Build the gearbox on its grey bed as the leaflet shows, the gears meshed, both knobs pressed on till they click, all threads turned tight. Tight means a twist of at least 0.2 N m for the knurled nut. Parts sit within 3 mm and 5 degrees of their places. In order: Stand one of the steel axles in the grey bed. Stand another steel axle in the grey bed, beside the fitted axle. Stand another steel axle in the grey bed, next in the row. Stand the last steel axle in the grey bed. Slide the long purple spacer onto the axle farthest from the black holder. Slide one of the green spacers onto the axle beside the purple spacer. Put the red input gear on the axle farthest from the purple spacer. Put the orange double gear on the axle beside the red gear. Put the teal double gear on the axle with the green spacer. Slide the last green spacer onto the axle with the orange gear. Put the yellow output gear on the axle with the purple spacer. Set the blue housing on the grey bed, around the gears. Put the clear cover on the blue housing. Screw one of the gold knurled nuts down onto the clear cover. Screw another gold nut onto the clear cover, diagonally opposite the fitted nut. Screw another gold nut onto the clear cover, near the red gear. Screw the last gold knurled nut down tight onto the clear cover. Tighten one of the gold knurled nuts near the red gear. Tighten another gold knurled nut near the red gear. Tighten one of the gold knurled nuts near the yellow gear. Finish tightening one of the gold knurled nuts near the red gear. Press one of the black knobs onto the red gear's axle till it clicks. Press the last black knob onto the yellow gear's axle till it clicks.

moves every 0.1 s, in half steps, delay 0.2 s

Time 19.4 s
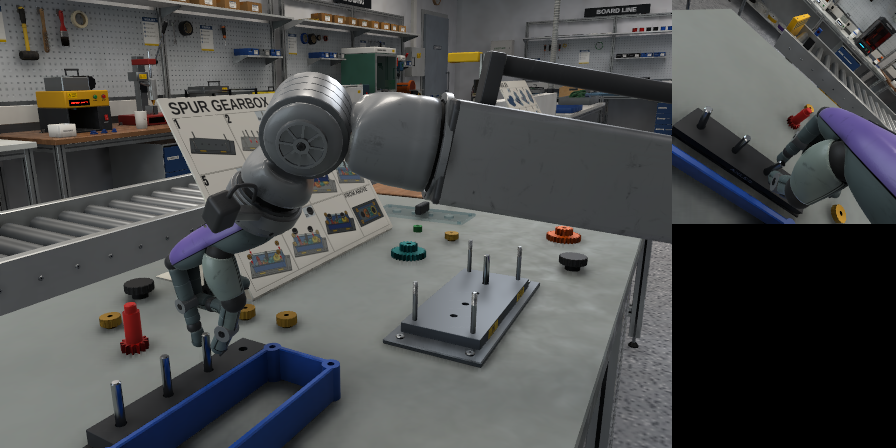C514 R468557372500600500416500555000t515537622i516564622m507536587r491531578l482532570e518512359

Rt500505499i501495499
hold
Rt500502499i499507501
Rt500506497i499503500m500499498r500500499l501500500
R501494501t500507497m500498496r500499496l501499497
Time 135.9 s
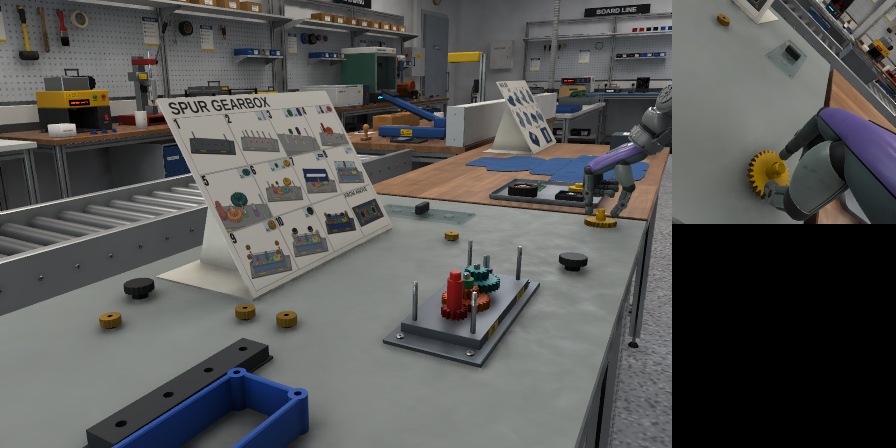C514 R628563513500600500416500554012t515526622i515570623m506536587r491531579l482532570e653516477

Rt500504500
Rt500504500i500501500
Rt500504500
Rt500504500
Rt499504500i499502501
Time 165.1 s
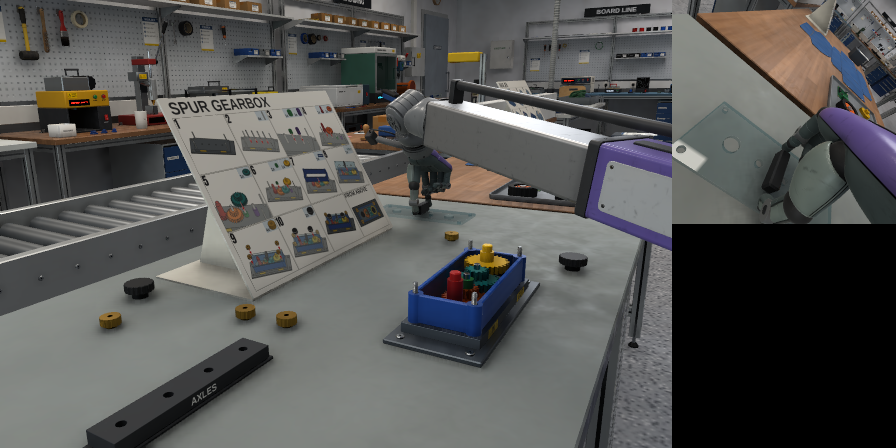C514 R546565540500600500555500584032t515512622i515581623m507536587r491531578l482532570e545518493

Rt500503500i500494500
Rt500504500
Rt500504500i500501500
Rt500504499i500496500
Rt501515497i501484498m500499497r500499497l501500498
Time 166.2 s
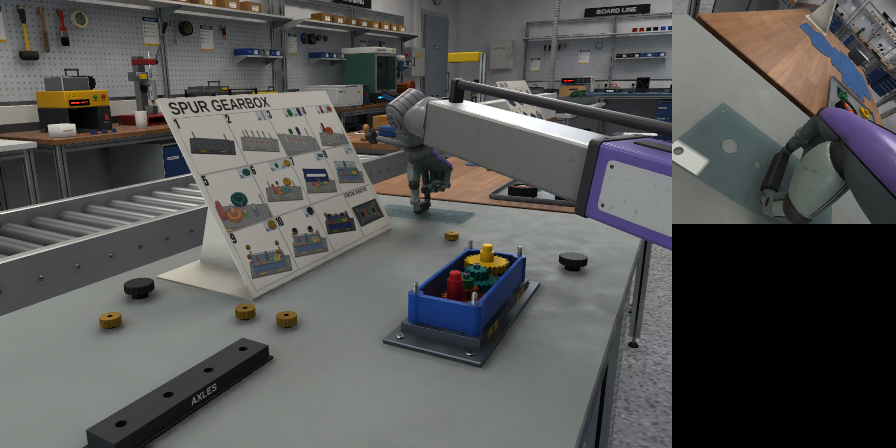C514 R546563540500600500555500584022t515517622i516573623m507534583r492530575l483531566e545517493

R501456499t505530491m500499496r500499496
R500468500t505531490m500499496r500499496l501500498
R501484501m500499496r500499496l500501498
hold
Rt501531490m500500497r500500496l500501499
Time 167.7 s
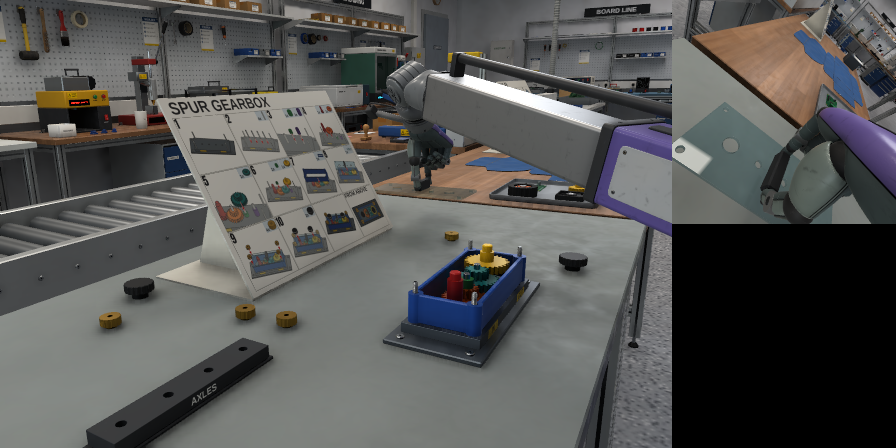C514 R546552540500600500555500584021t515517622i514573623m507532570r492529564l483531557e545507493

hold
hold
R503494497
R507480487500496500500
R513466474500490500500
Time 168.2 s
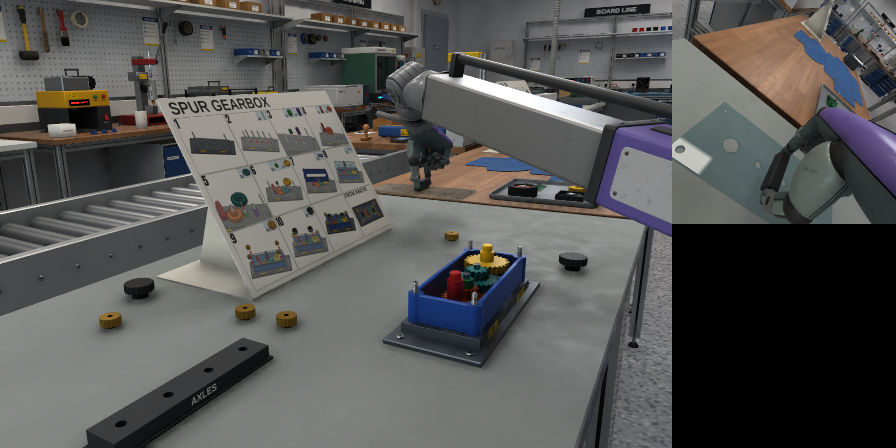C514 R545552541500600500555500584021t515517622i514573623m507532570r492529564l483531557e545507493

R524458448500482500500
R533462424500478500500t501530490r500500498
R538468407500472500500
R540472400500468500500
R537476397500466500500
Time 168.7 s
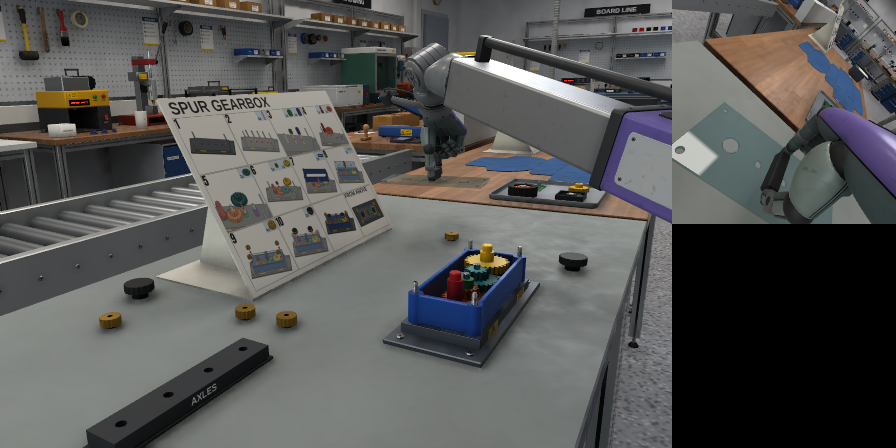C514 R551544528500600501542499591021t514517622i514573623m507532570r492529564l483531557e552501482

R531480394497464500500
R524486399497462500500
R518488399497462500500
R513488399499462501500
R507490402500462500500
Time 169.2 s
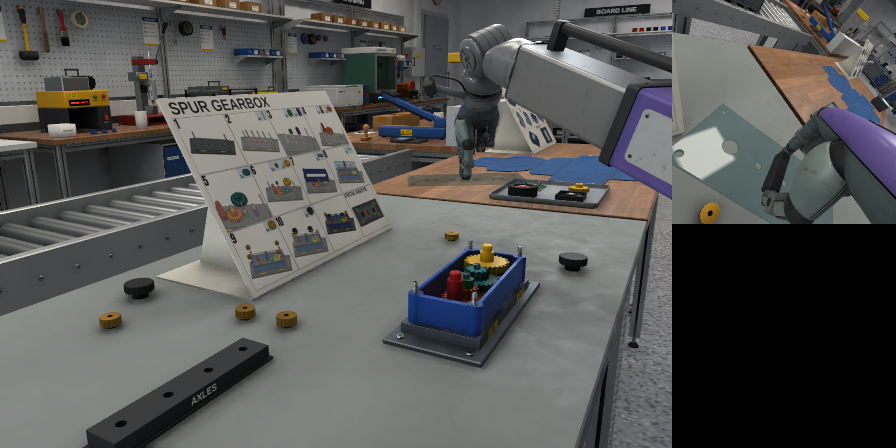C514 R559539501500600501510499600021t514517622i514573623m507532570r492529564l483531557e569497453

R503492404499462499500
R497494404497462500500
R493496405497464500500
R490496405497462500500
R485498414497464500500
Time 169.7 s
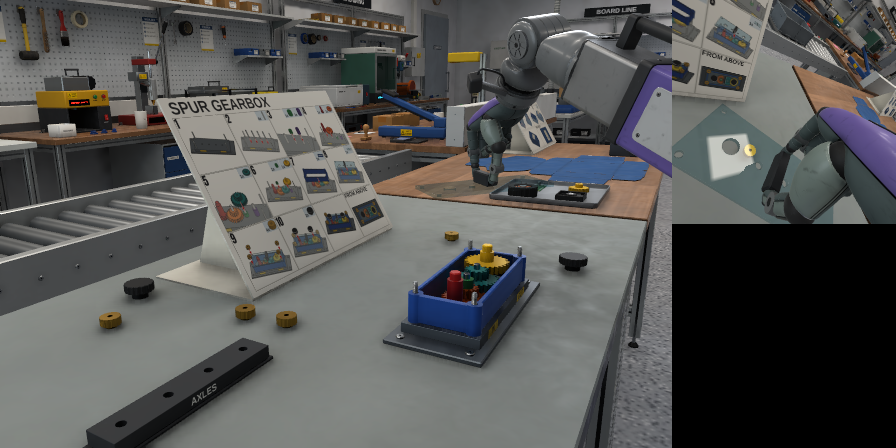C514 R559538475500600501475499597021t513517622i514573623m507532570r492529564l483531557e579497429

R478498424499468501500
R464500442499468501500
R452500455497466500500
R438502458497464500500
R428504451499462501500
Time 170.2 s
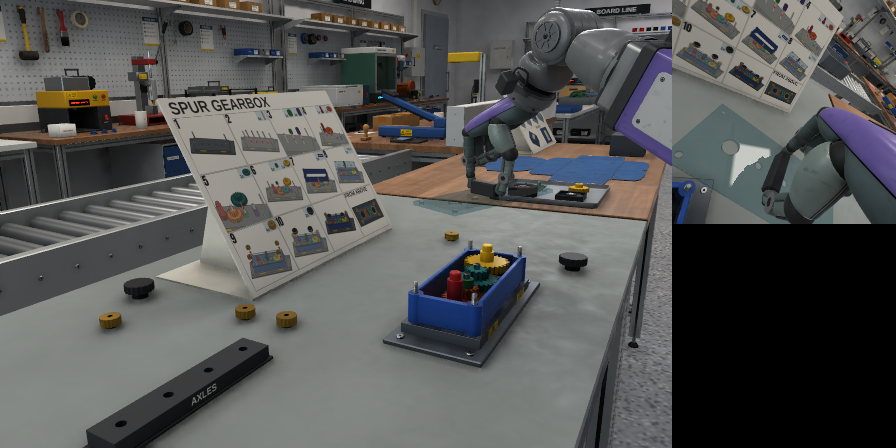C514 R553538454500600501446499584021t513517622i514573623m507532570r492529564l483531557e582499413

R419508443499464501500
R416510437499466501500
R419516437499470501500
R428520446499476501500
R447520463499484501500
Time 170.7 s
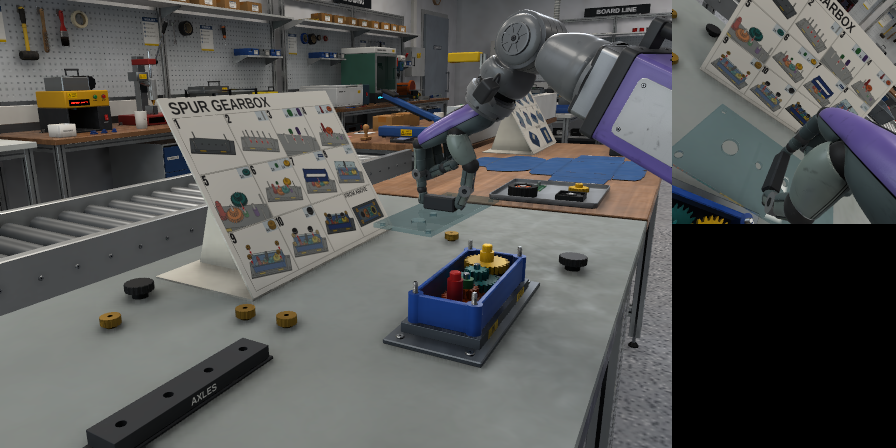C514 R532540440500600501422500563021t513517622i514573623m507532570r492529564l483531557e572500408

R468516481499492501500
R487508493
R496502499
hold
hold
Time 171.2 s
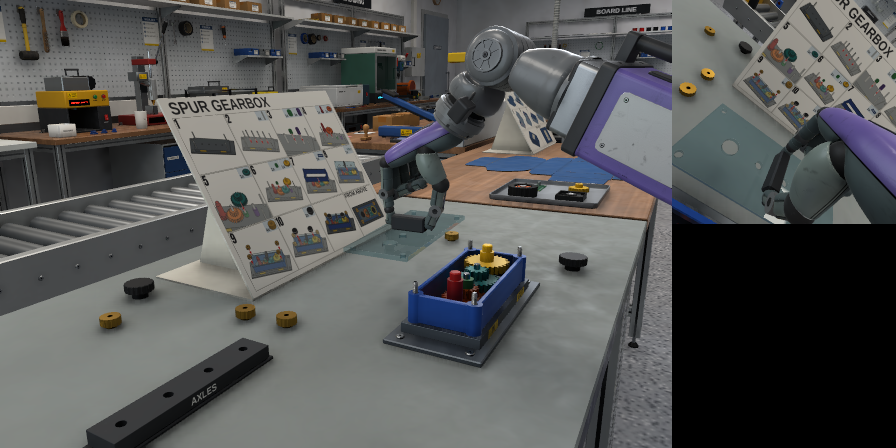C514 R522544433500600500416500555021t513517622i514573623m507532570r492529564l483531557e563504403

R503498500500498500500
R504498498
R506498497
R506498497
R506498497t504530491
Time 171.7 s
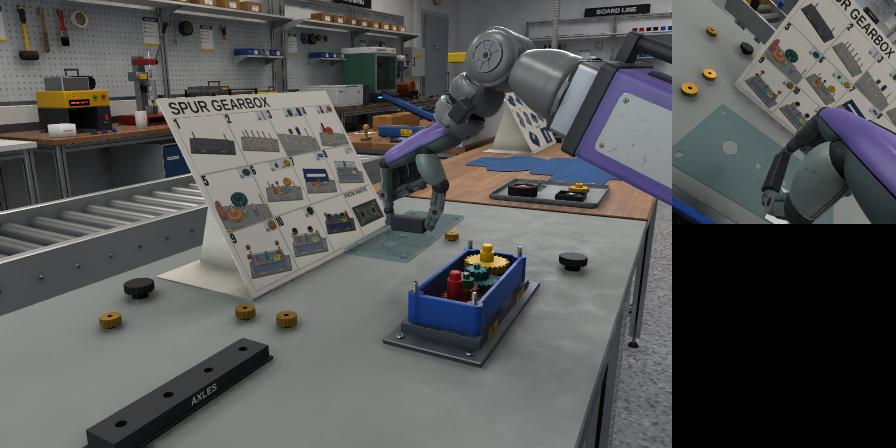C514 R522545433500600500416500554021t513517622i514573623m507532570r492529564l483531557e563504403

R506498497
R504498496
hold
R503498500
hold
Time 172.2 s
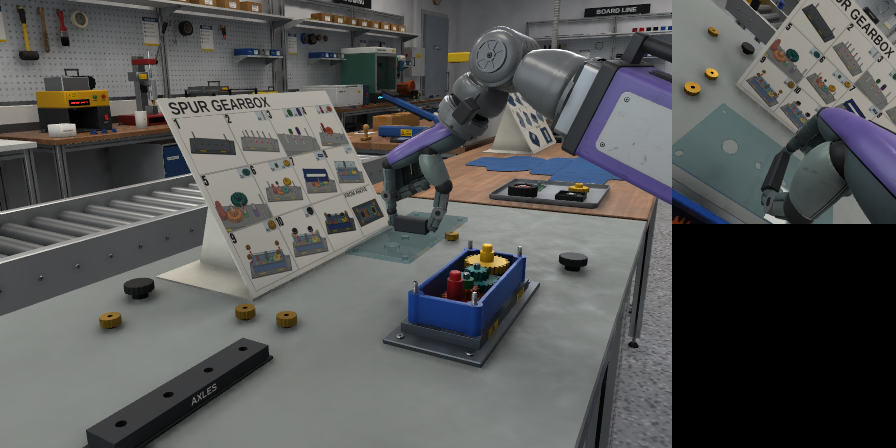C514 R523545432500600500416500554021t514517622i514573623m507532570r492529564l483531557e564504402

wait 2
R504496498499500499500
R504496498499502499500
hold
R500498503
R499500504
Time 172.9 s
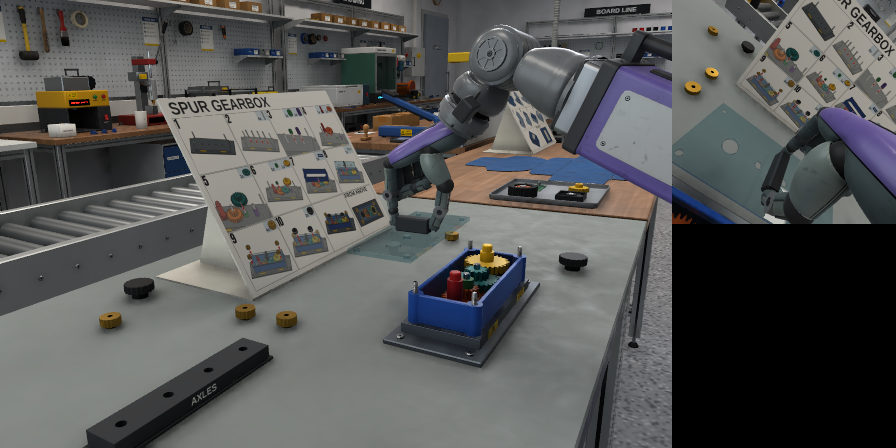C514 R524545431501600500416501555021t514517622i514573623m507532570r492529564l483531557e564504402

R499500504
hold
hold
R503498497
R504498496
hold
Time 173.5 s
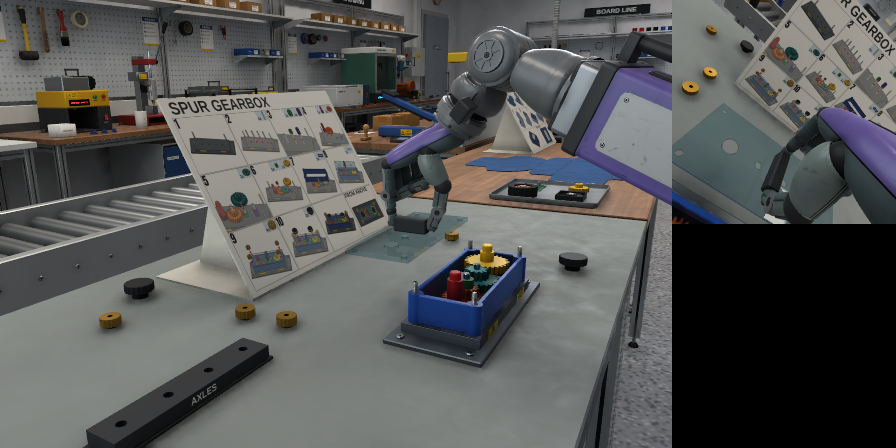C514 R523545432501600500416501555021t514517622i514573623m507532570r492529564l483531557e564504403

R504498498
hold
hold
hold
R501498501
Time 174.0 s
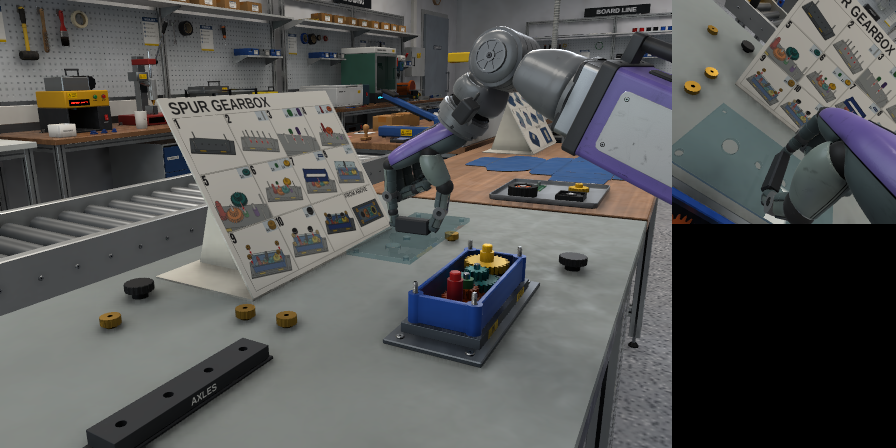C514 R524545432501600500416501555021t514517622i514573623m507532570r492529564l483531557e564504402

R502498504 B499501500
R502496507 B498502500
R502496507 B496503500
R502498510 B495504500
R503498514 B495505500
R503498517 B494505500
R503498520 B492506500
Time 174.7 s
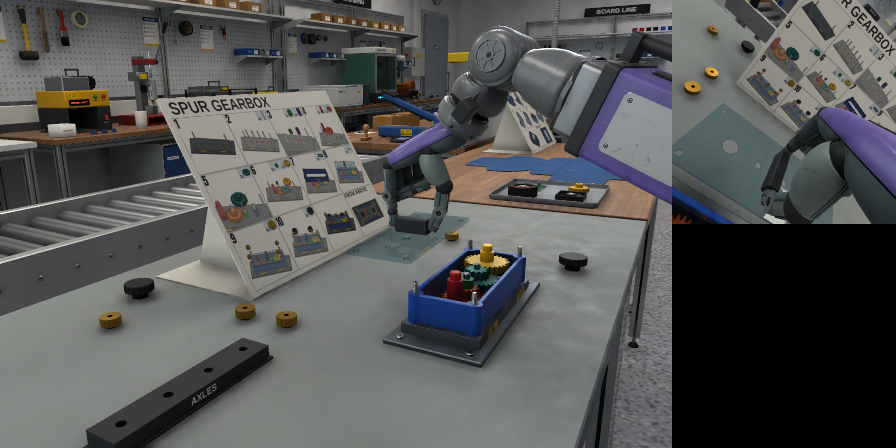C514 R524545431501600500416501555021t514517622i514573623m507532570r492529564l483531557e564504402

R502496521 B491507500
R502498524 B491508500
R504498525 B490509500
R502498527 B489509500
R502498527 B488509500
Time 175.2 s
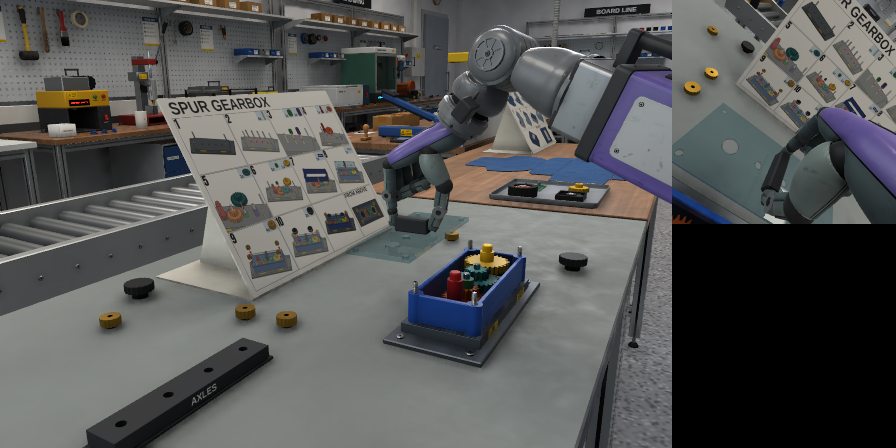C514 R523545432501600500416501555021t514517622i514573623m507532570r492529564l483531557e563504402

R504498531 B488510500
R504496531 B488511501
R502498532 B487511501
R502498532 B487511500
R504496531 B487511500
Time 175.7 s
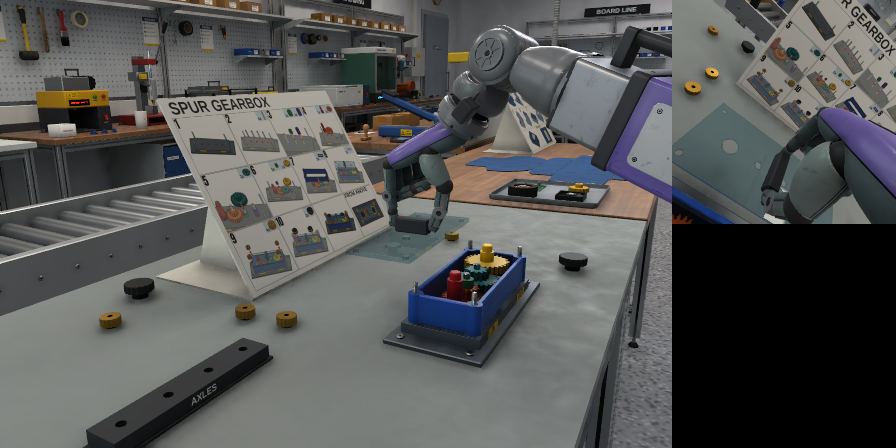C514 R523545431501600499416501555021t514517622i514573623m507532570r492529564l483531557e563503401

R502498532t502530491 B487511500
R504498531 B487511500
R504498531 B487510500
R504498531 B488510500
R504498531 B488510500
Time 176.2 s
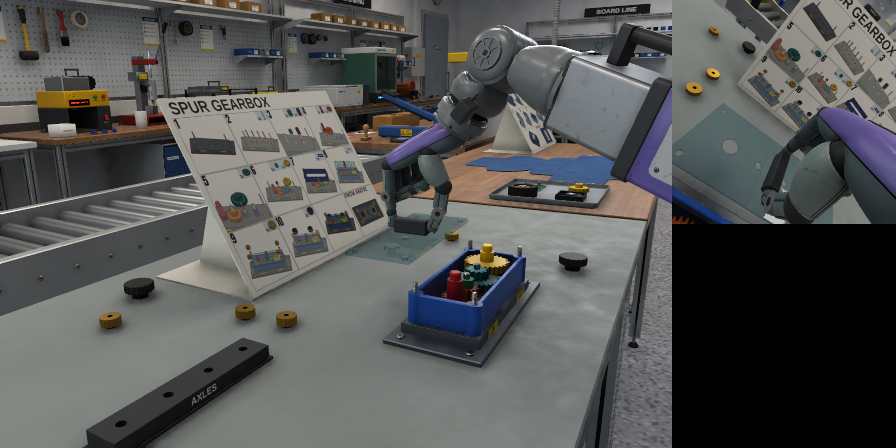C514 R523545431501600499416501555021t514517622i514573623m507532570r492529564l483531557e562503400

R501498528 B489509500
R502496524 B490509500
R504496525 B490508500
R502496521 B491507500
R503498520 B492507500
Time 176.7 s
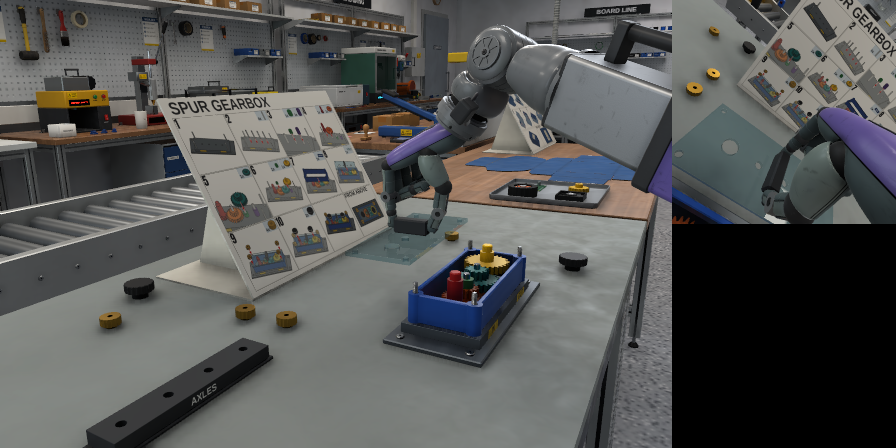C514 R523545431501600499416501555021t514517622i514573623m507532570r492529564l483531557e561503399

R503498517 B493506500
R503498514 B494505500
R503498514 B495504500
R502498510 B496504500
hold
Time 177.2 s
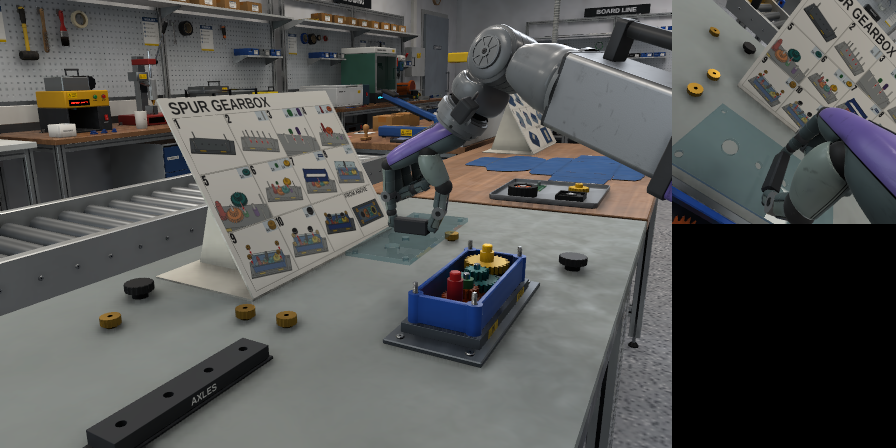C514 R523545431501600499416501555021t514517622i514573623m507532570r492529564l483531557e561502398

R501498501 B498501500
hold
hold
hold
R512486490
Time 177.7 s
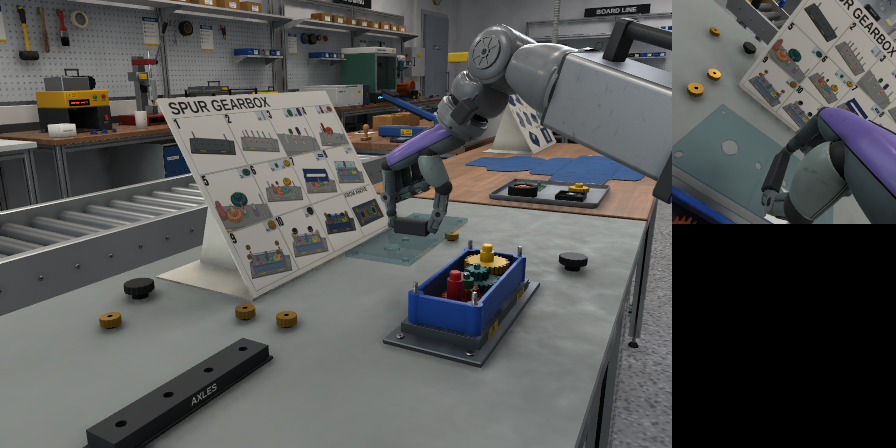C514 R523545430501600500416501555021t514517622i514573623m507532570r492529564l483531557e561502398

R526474475
R544476456
R556486443
R559498440
R551508449
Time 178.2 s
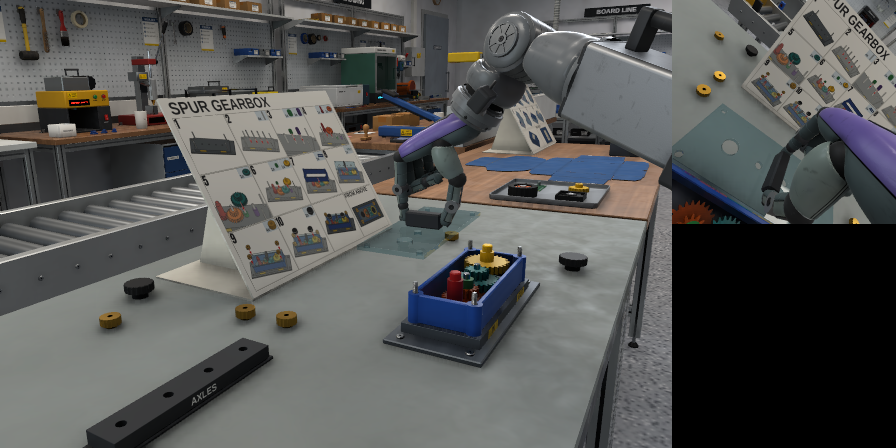C514 R528542425500600500416500555021t514517622i514573623m507532570r492529564l483531557e565500393

R537516464500498500500
R523518478
R511512491
hold
R501498499
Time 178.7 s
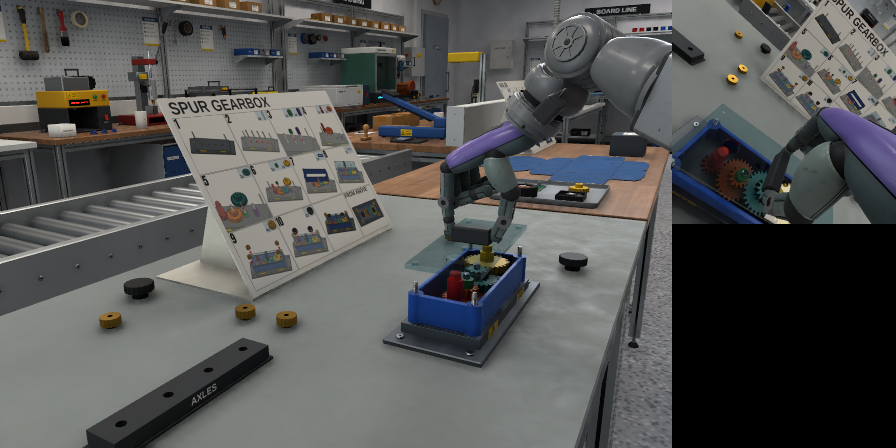C514 R539544414500600501416500554021t514517622i514573623m507532570r492529564l483531557e576503381

R501498499
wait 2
R501500499499502501500
R500504500
R501508501497502503500
R501508501
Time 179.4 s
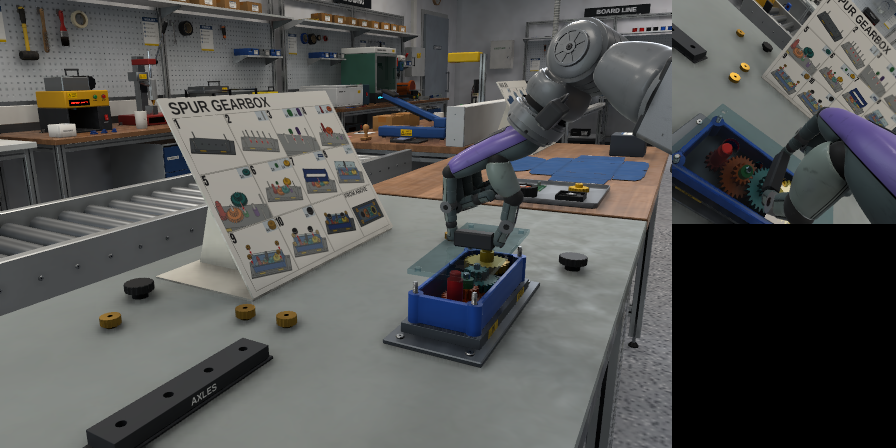C514 R540545413500600500416500554021t514517622i514573623m507532570r492529564l483531557e576504381

R501508499
R501508499500500503500
R500506500
R500504500
R501502499
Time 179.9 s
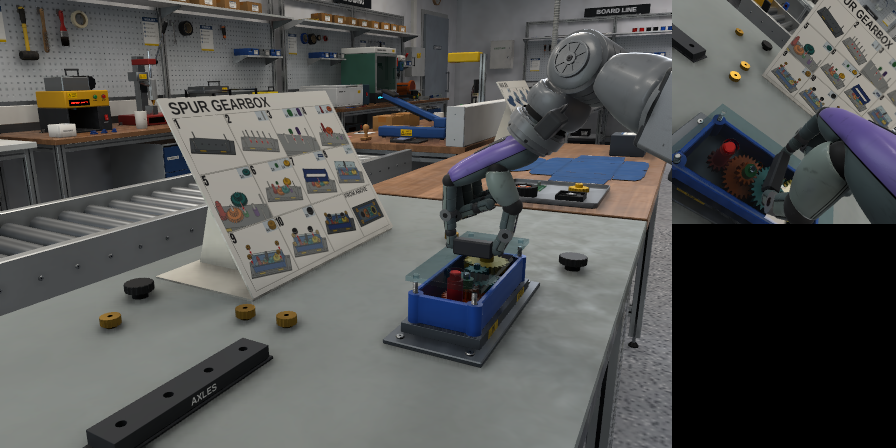C514 R539548413498600498417499555021t514517622i514573623m507532570r492529564l483531557e577507381

R503502500
R503504500
R501508499
R501508499
R501508501
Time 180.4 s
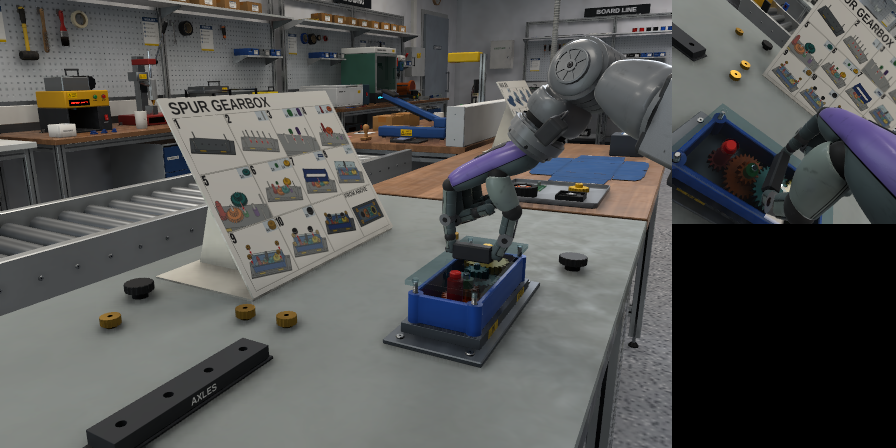C514 R539549414498600498417499555021t514517622i514573623m507532570r492529564l483531557e577508381

R501506501
hold
hold
hold
R501502499t502516497i503483497r500500499
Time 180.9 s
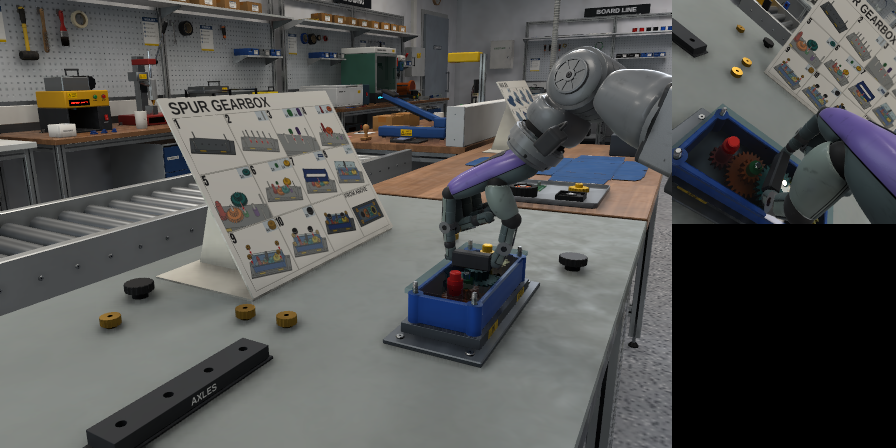C514 R539552414498600498417499555021t514517622i514573623m507532570r492529564l483531557e577510381

Rt501500500i500499500r500500499
R501502499t500499500i500501500r499500500
Rt500499500r499500500
Rt500499500i500501500r500500499
Rt500499500r500500499
Rt500495500i500504500m500500501r500500501l500500501
Rt501493500i501508500m500502505r500501507l499501504
Rt501493500i500510500m500502510r500501506l500500506
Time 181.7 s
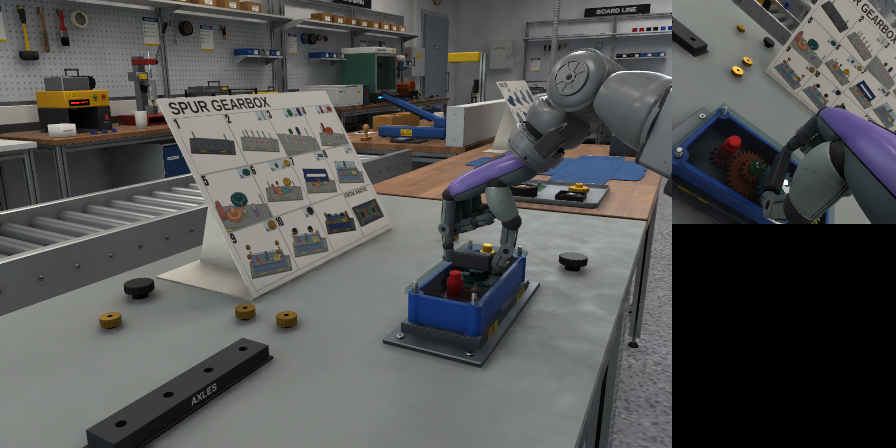C514 R539552413498600498417499555025t514514622i514576623m507532570r492529564l483531557e577510381

Rt501497500m499502511r499502509l500500510
Ri500503500m499502511r499502508l500501507
R501492501m500501506r499501503
R501484501m500501503r500501503l500501502e499484501
R503472500m500501502l500500502e500474500
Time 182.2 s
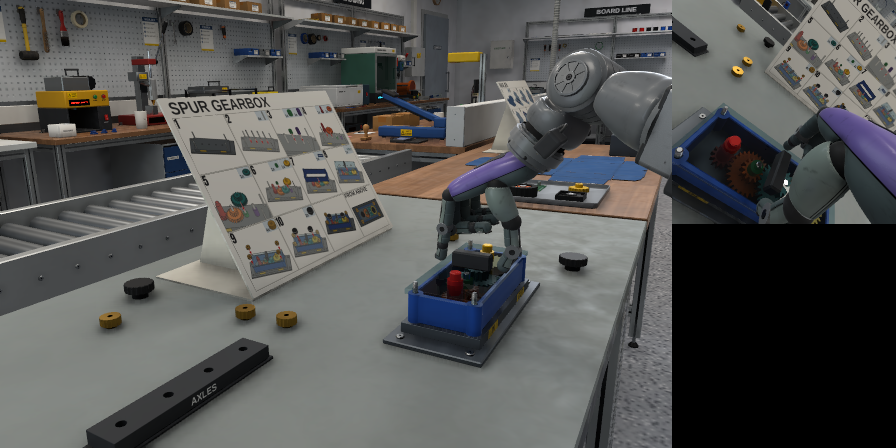C514 R539552413498600498417499555038t515507622i515587623m506535582r492530574l482531566e577510381

R501464499l500500502e499464499
R501456499r500500501l500500503e497458500
R500446500e499448501
R501446501e499448501
R503450500e499450501
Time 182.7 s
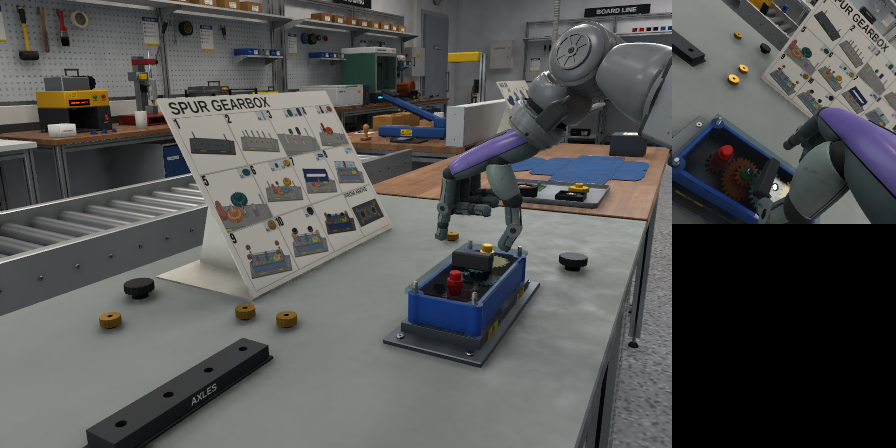C514 R539544413498600498417499555039t515508622i515587623m506536586r492531578l482532569e577502381

R503450500e500452500
R501452499e497454500
R500450500e497452500
R500452500e499454501
R503452500e499454501
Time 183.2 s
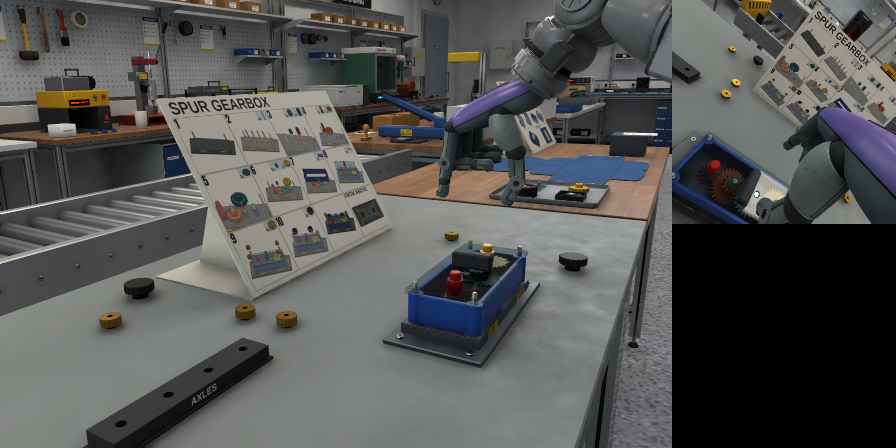C514 R539531413498600498417499555039t515508622i515587623m506536586r492531578l482532570e577489381

R503454500e500456500
R503458500e499458501
R501456499e497456500
R501454499e497454500
R500452500e499454501
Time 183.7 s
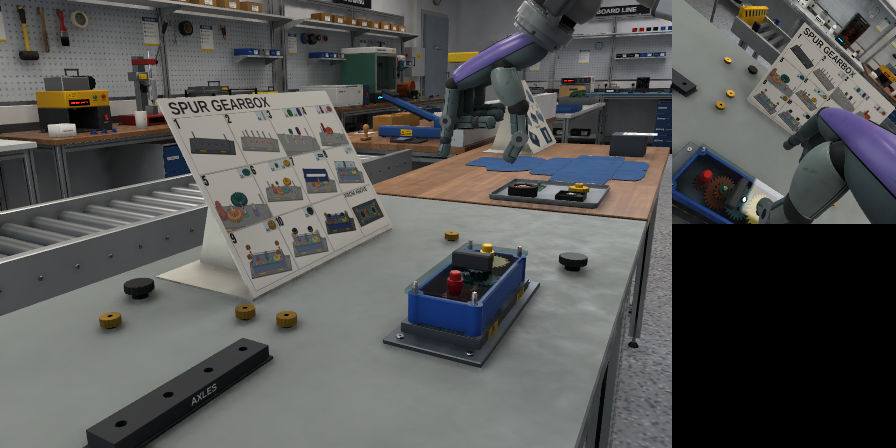C514 R539518414498600498417499555039t515508622i515587623m506536586r492531578l482532570e577477381

R501454501e499454501
R503452500e499454501
R503454500e500454500
R501454499e499454501
R500456500e497456500
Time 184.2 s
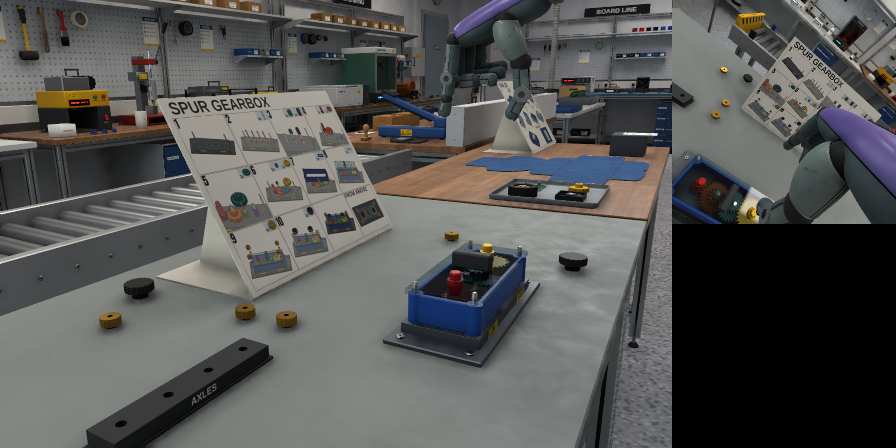C514 R539506414498600498417499555039t515508622i515587623m506536586r492531578l482532570e577464381

R500462500e499462501
R503474500e499474499
R503486500
hold
hold
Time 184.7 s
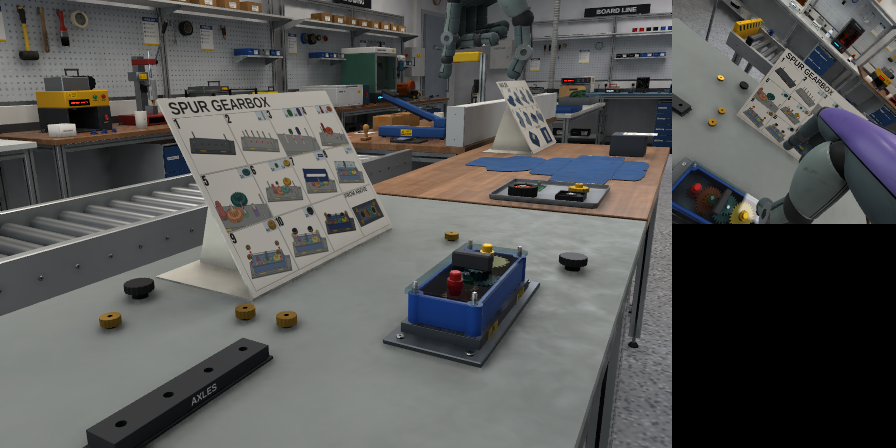C514 R539496414498600499417499555039t515508622i515587623m506536586r492531578l482532570e577454381

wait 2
Rt500499500i501502500m500501503
Rt500494501i502507499m499509516
Rt500488501i503512498m498527531
Rt500485500i506514497m499557533
Rt500488499i506510497m500553521
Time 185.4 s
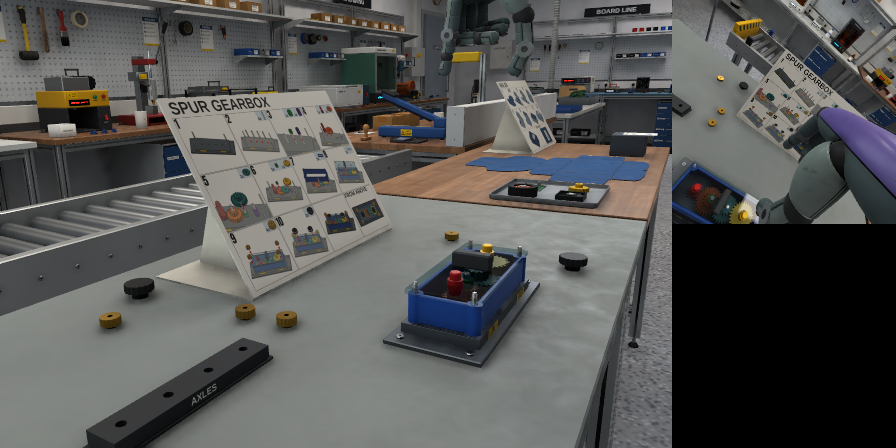C514 R539496414498600498417499555043t515506622i516589622m506538591r492531578l482532570e577454381

Ri505506498m502536506
Rm502520499
hold
R503496500t500501500i501499500m500500499
R505490513t500505500i500496502m500492500
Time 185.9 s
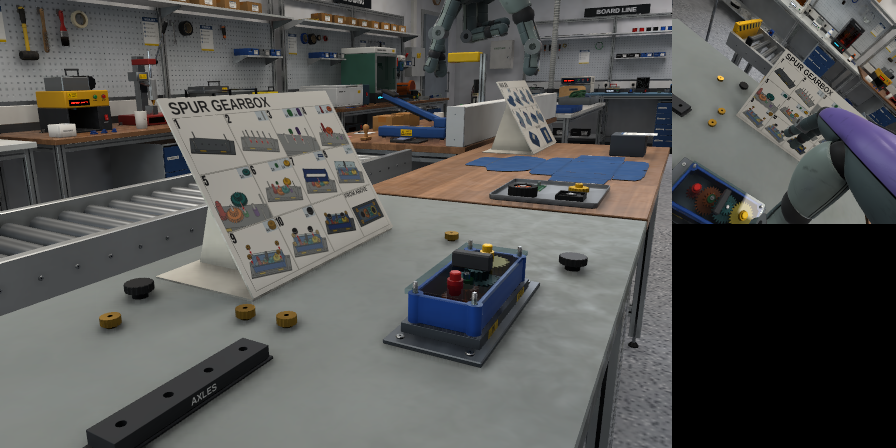C514 R539496414498600498417499555093t515490622i523603619m506599623r492531578l482532570e577454381

R507484531t500508500i500493502m500488500
R512494561500502500500t500510500i500491503m500488500
R515510586t500511500i500493502m500489500
R515524597t500511500i500494502m500489500
R517534599501500499500t500511500i500493501m500489500
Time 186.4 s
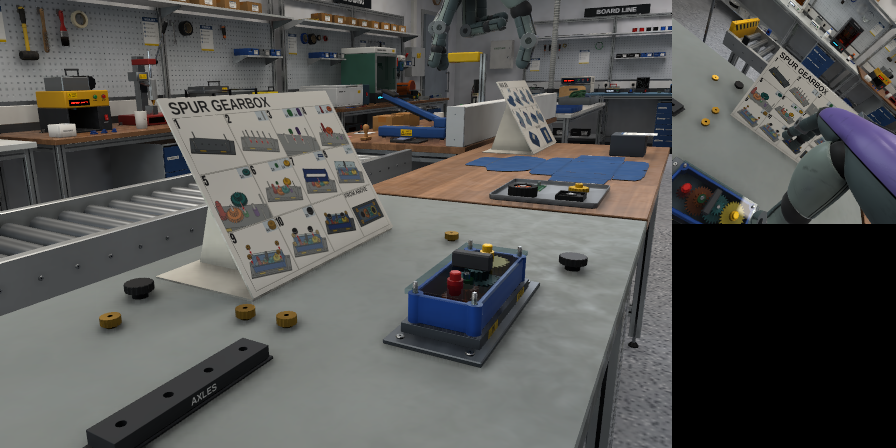C514 R541494420498600498417499556082t515498622i524597621m506592623r492531578l482532570e577452388

R517540596t500509500i500491501m500489500
R517544593501502499500t500507500i500490501m500495500
R517548590t500506500i500489500m500495500
R515552589503502500500t500506500i500489500m500497500
R515556586503502500500t500507500
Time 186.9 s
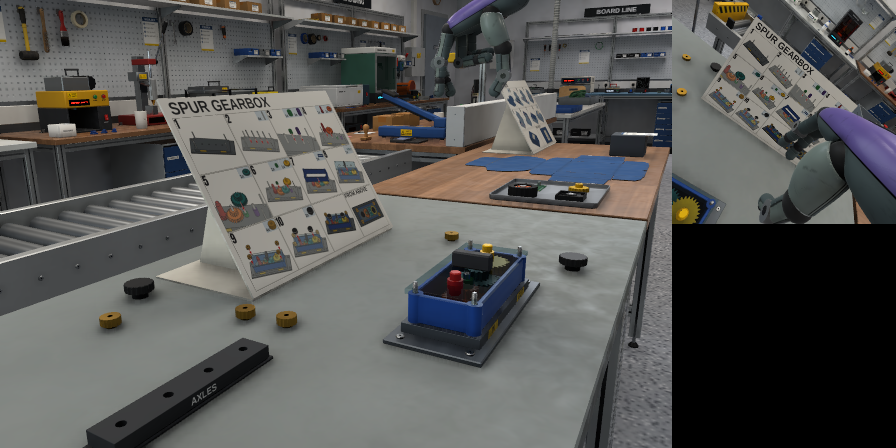C514 R544504447499600498417500556053t515513622i524585623m506576623r492531578l482532570e579459412

R515560583t500506500i500498500
R515564580t500500499i500497500
R513568576504502498500t500500499i500498500
R513572570m500499500
R512578566501502499500t500506499i500497499m500497499r500500499l501500500
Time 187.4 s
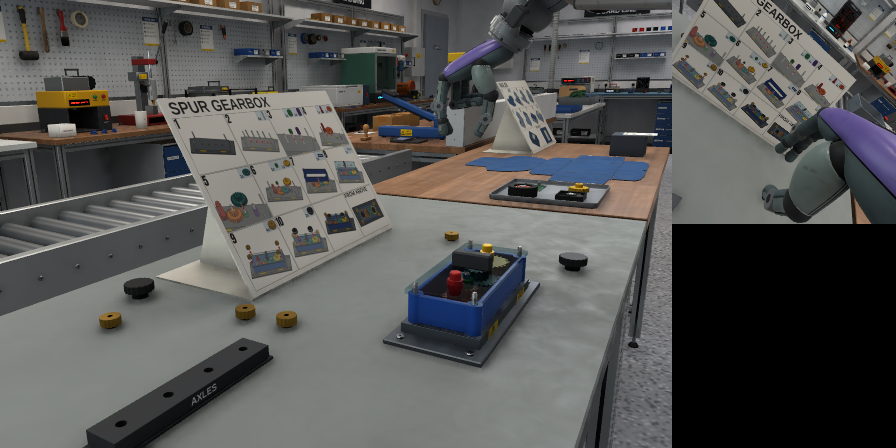C514 R548520470499600498418500557038t515521622i524574623m506573623r492531578l482532570e581472434

R510584559t500501501i501500500m501500500l500500501
R509588552t500501501i500499500m500499500
R508588541503502500500t500505500i500497500m500497500r500499498l500500499
R506586528t500501500i500501500m500501500r499500500l500501501
R505570513
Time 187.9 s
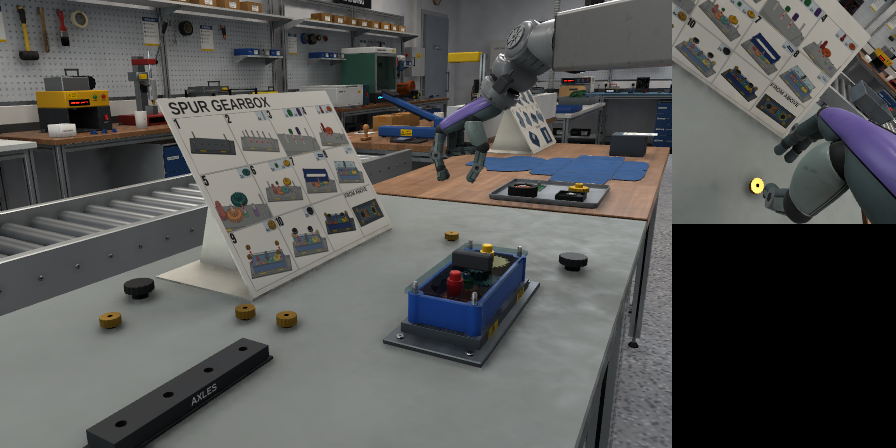C514 R551542487500600498418501558035t515522622i524572623m507572623r492531578l482532570e582490451

R502550504r500500501
R501526499
R500508497501500499500t500499500l501500500
Rr500500499
hold
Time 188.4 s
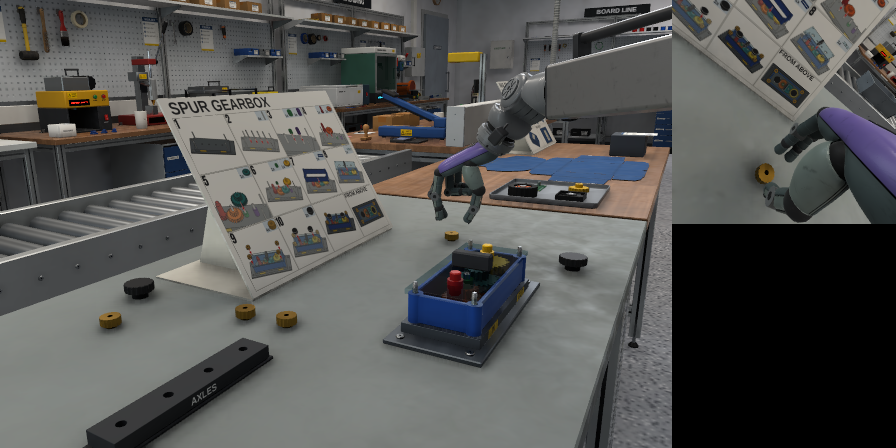C514 R552558492500600499419500559035t515523622i524573623m507573623r491531579l481533571e583505455

R501496499
hold
hold
R501496499
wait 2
R499514499
R497528500
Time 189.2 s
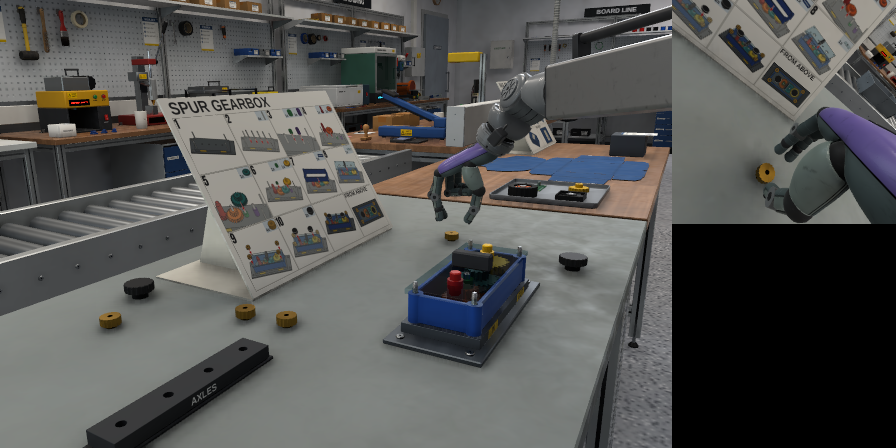C514 R552558492501600500419501559035t515523622i524573623m507573623r491531578l482532570e582505454

R499532501
R500526500501500501500t500501500i500498500m500499500
R501518499t500504500i500495500m500495500
R501510499
Rt500504500i500495500m500495500
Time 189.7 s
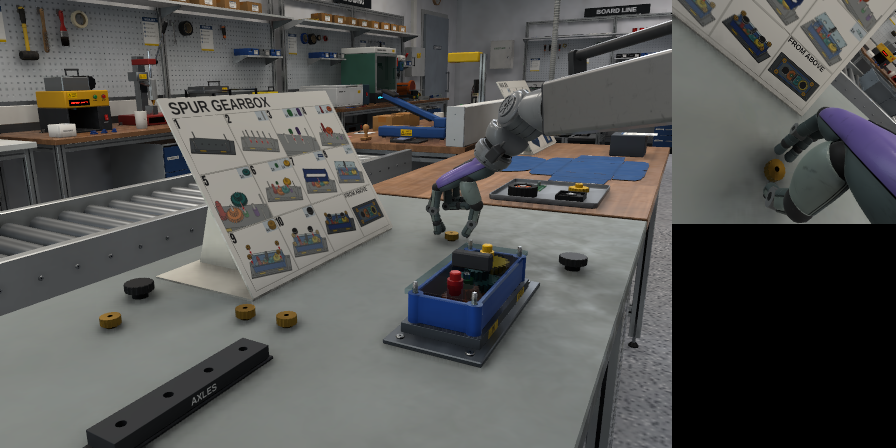C514 R551565492500600500419500558034t515523622i524572623m507572623r491531578l482532570e582511455

Rt500504500i500495500m500495500
Ri500495500m500495500
Rt500504500i500495499m500495500
Rt500504500i500495499m500495500
Rt500502500i499499500m500499500
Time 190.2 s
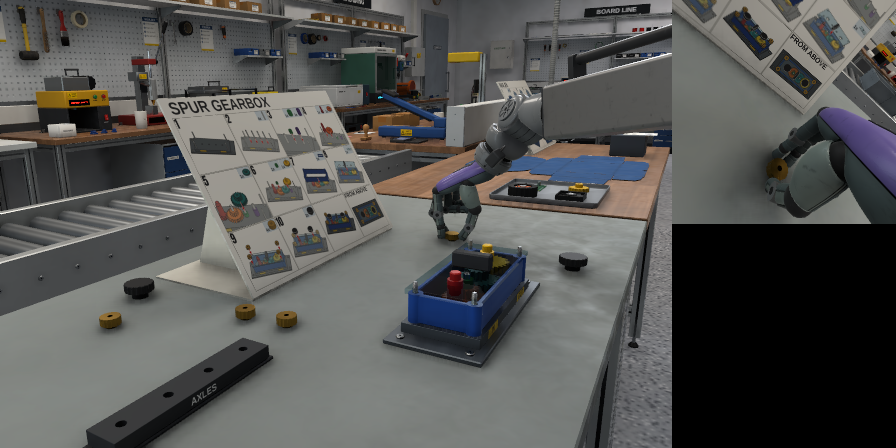C514 R551566492500600500419500558021t515529622i524564623m507564623r491531578l482532570e582512455

Rt501508498i499497500m499497499r500499498l501500499
Rt502514495i498494499m499495497r500499496l501499496
Rt502515494i499492498m499493496l502499496
Rt502516495i499491498m500492497r500499496l502499496
Rt501515495i499490497r500499496l502500496
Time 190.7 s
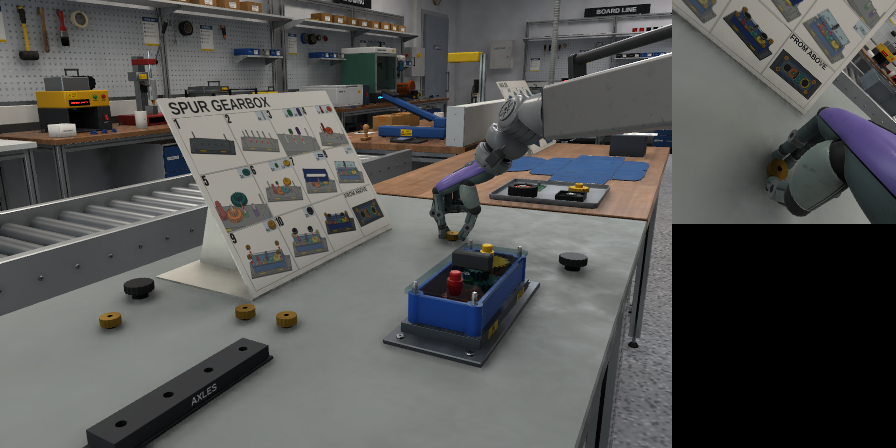C514 R551566492500600500419500558017t515530622i524563623m506562623r491531576l482532568e582512455

R501490499i498490498r500499496l501499496
R501478496500498500500r500499496l501499496
R500458483500488500500i498491498r500499496l500499496
R498444470500476500500
R496444458500468500500r500499496l500500498
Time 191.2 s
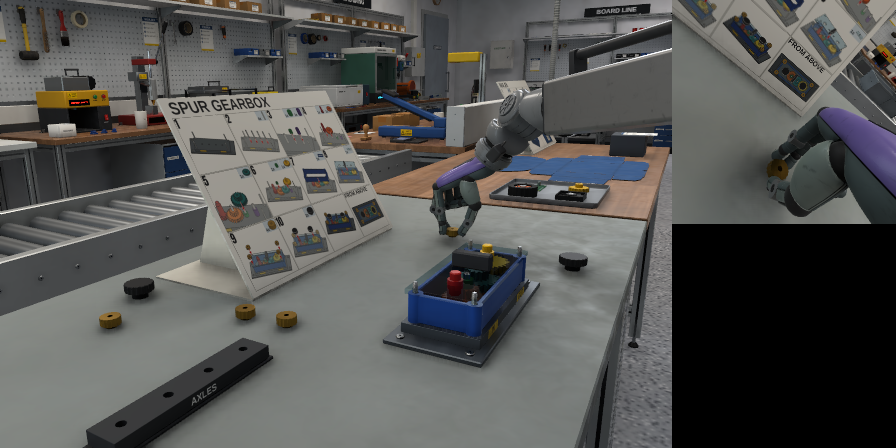C514 R551564492500600500418500557017t514531622i524562623m506562623r492529571l484530561e582510455

R496454449500466500500r500499496l500501498
R496462444499464501500
R496470444499464501500t503515495r500500496
R497476445497464500500
R496478446499464499500
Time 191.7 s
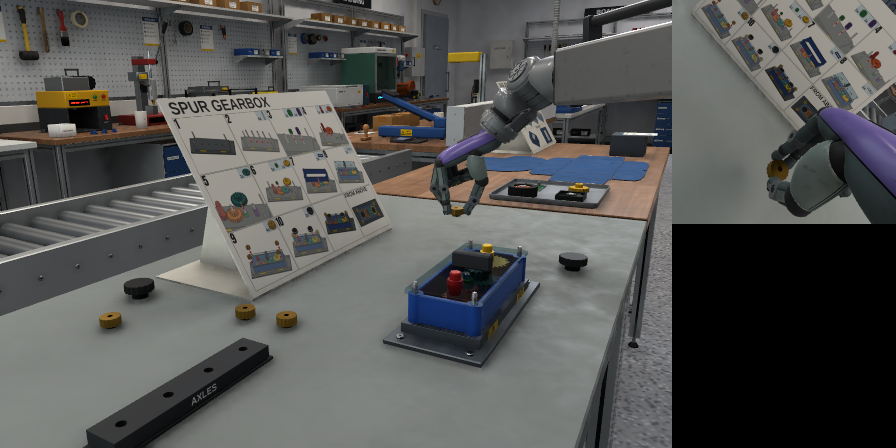C514 R550552480500600501405500530017t514530622i524562623m506562623r492528566l483531557e583500450

R496482446500464500500
R496484446499464501500
R496486446497464500500
R496486444499464499500
R496488444500464500500
